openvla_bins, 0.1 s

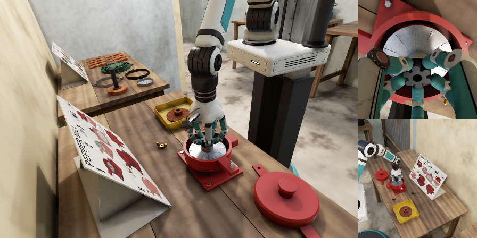R 90 64 640, 10 83 54, 0 -55 84, 33, tips 0 -23 144, 24 -8 145, 15 21 145, -15 21 145, -23 -8 145. Camera 517, -10 -83 -54

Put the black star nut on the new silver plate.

128 128 128 130 141 136 30 128 128 128 128 128 128 128 128 128 128 128 128 128 128 128
